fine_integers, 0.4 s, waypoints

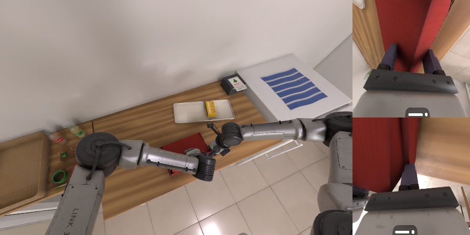R 325 -264 81, -5 28 -96, 18 -94 -28, 0. L 332 -147 111, 41 -1 -91, -91 1 -41, 62. Base. Camera 221 -25 764, 45 -19 -87, -38 -92 0
32460,-26439,8090,-28427,-2741,289,0,33205,-14676,11145,-19759,20029,-4386,6215,0,0,0

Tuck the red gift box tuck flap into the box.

32470,-26515,7803,-28494,-2700,349,39,34009,-14690,10752,-18313,18591,-6370,5239,3,1,0
